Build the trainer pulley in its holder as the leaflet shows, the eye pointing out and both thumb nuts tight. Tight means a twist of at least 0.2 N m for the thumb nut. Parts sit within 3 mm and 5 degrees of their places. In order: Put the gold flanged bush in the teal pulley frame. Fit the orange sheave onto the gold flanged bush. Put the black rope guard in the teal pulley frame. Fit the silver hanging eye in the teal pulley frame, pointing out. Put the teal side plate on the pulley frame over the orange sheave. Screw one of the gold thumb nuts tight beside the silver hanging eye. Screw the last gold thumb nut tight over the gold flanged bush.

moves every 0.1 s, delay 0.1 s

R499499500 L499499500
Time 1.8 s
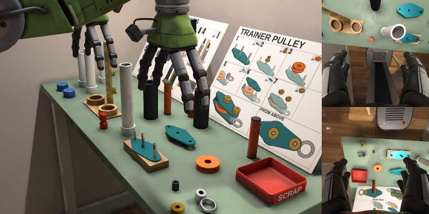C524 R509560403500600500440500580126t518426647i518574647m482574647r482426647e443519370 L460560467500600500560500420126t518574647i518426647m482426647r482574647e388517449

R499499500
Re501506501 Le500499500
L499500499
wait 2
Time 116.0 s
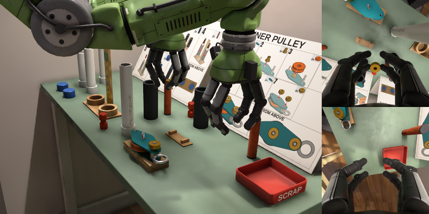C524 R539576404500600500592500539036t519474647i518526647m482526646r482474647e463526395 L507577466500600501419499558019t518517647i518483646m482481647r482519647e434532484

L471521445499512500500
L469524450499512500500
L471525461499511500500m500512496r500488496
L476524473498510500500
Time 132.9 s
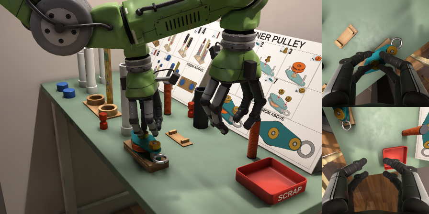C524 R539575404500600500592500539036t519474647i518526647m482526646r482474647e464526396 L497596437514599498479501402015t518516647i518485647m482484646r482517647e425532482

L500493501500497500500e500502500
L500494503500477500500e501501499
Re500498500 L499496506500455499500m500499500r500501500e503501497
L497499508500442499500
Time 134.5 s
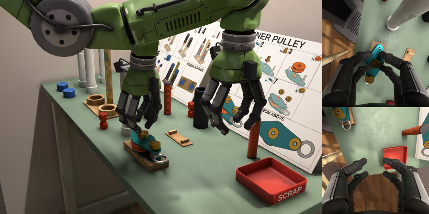C524 R539575404500600500592500539036t519474647i518526647m482526646r482474647e463526395 L490594440489599509560499580015t518516647i518485647m482484647r482515647e432534478

L497500493500439500500
L500499493499439499500
L501499493499439499500
L502500494499439500500
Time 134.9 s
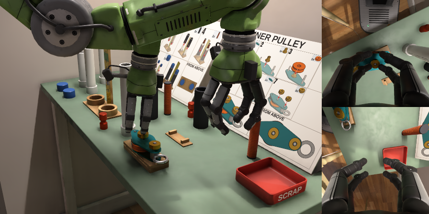C524 R539575404500600500592500539036t519474647i518526647m482526646r482474647e463526395 L489594437487599498479499598015t518516647i518485647m482484647r482515647e431535479

L504500495500439500500
L505500496500439500500
L506500496500443499500
L503504498499463499500
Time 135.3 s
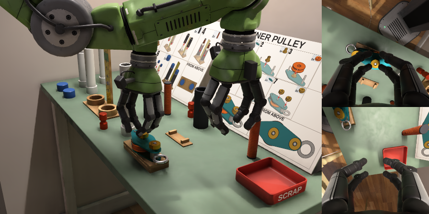C524 R539575404500600500592500539036t519474647i518526647m482526646r482474647e463526395 L491594434492599489418499557015t518516647i518485647m482484647r482515647e429537481

L500507500499489499500
L496506502500521500500
L494503504500546500500
L493503505500559500500
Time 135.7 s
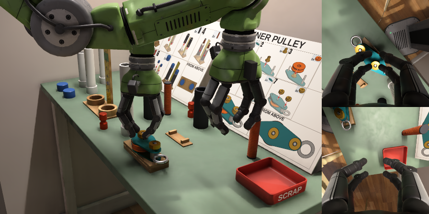C524 R539575404500600500592500539036t519474647i518526647m482526646r482474647e463526395 L492596434497599487404500528015t518516647i518485647m482484647r482516646e428537481

L494503507500562501500
L495503508501562501500
L496503509501562501500m500500499
L498503509500562500500
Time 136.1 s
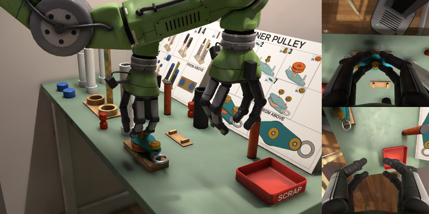C524 R539575404500600500592500539036t519474647i518526647m482526646r482474647e464526395 L489596436488599494456500590015t518516647i518485647m482484647r482516646e431536479

L500503509500562501500
L501502508500562501500
L503502508501563501500m500501500r500500502
L504502507501563501500
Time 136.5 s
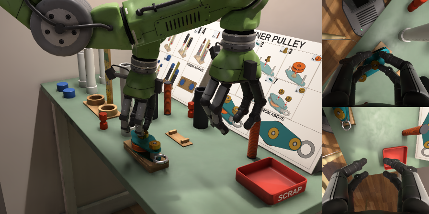C524 R539575404500600500592500539036t519474647i518526647m482526646r482474647e464526395 L489596439488599506540500592015t518516647i518485647m482484646r482515646e432535478

L505502505501562501500r500501502
L506503504500562501500m500502500
L506503503500562501500m500503500r500502502
L506503501501562500500r500503502
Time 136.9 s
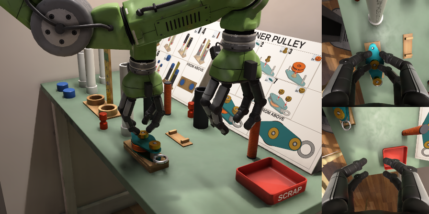C524 R539575404500600500592500539036t519474647i518526647m482526646r482474647e464526395 L492596442497599513596500528015t518516647i518485647m482483647r482513646e431534478

L506503499501562500500r500504502
L505503498501562500500m500504500
L505503497501562500500
L504503495501562500500m500504499r500505502
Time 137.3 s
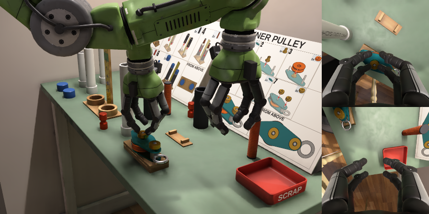C524 R539575404500600500592500539036t519474647i518526647m482526646r482474647e464526395 L495596441508599511584500445015t518516647i518485647m482483647r482514647e428534479

L503504494501562500500m500504499
L502504494501562500500m500504499
L500503494500559499500r500505501
L499504496500538499500r500505501
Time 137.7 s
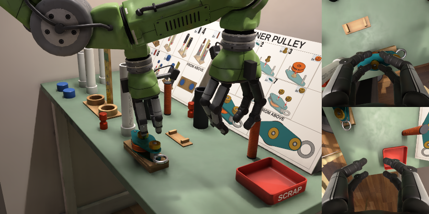C524 R539575404500600500592500539036t519474647i518526647m482526646r482474647e464526395 L497596438513599502513500401015t518516647i518485647m482484647r482514647e426533481

L499504499500516499500
hold
hold
L499498500
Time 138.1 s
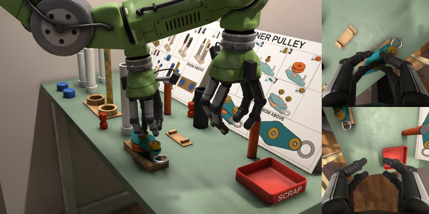C524 R539575404500600500592500539036t519474647i518526647m482526646r482474647e464526395 L497596437514599497479500402015t518516647i518485647m482486646r482516646e425533482

L499494500500496500500
L500494503500476500500m500501500r500501501
L499497506500454500500m500499500r500498500
L497499508500442499500m500498500r500497499
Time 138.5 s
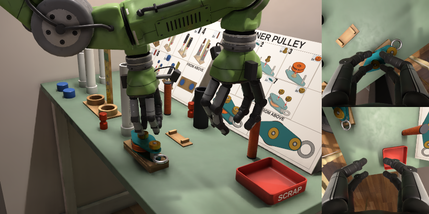C524 R539576404500600500592500539036t519474647i518526647m482526646r482474647e464526395 L497594437514599499491500400015t518516647i518485647m482487646r482519648e425533482

L496499508500439499500m500498500r500497499
L495500507500439500500
L494500505500439500500
L492500504500439500500
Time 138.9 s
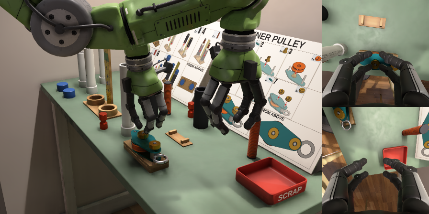C524 R539575404500600500592500539036t519474647i518526647m482526646r482474647e463526395 L496594441511599509569500427015t518516647i518485647m482485646r482516647e427533480

L492500503500439500500
L492500502500439500500
L491500500500439500500
L491499498500439500500
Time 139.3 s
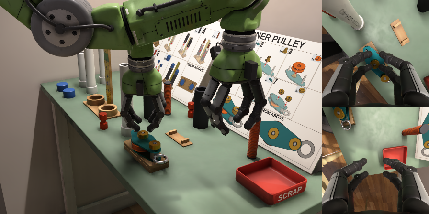C524 R539576404500600500592500539036t519474647i518526647m482526646r482474647e463526395 L493594442500599514600499505015t518516647i518485647m482485646r482516647e430533478

L492499496500440500500
L494499495500439500500
L495500494500439500500
L496500493499439500500
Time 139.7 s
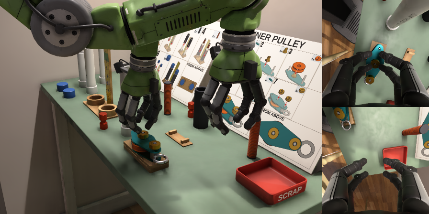C524 R539575404500600500592500539036t519474647i518526647m482526646r482474647e463526395 L490594440490599509560499580015t518516647i518485647m482485646r482516647e432534477

L497500493499439500500
L500499493499439500500
L502499493500439500500
L503500494500439500500
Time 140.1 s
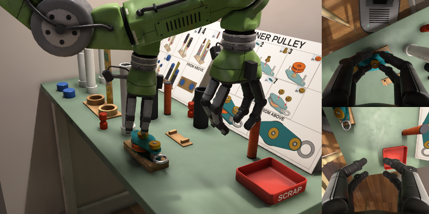C524 R539575404500600500592500539036t519474647i518526647m482526646r482474647e463526395 L489594437487599497478500598015t518516647i518485647m482485646r482516647e431535479

L503500495500439499500
L505499496500439499500
L505500497499443499500
L504504498499463500500
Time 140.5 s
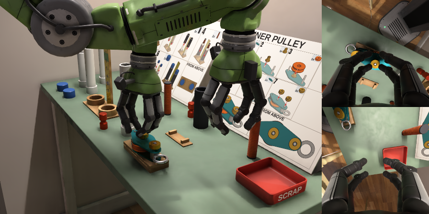C524 R539576404500600500592500539036t519474647i518526647m482526646r482474647e463526395 L491594434494599489412500547015t518516647i518485647m482485646r482516647e429537481

L500508500499489500500
L497506501500521500500
L493504504500546499500
L493504506500559500500
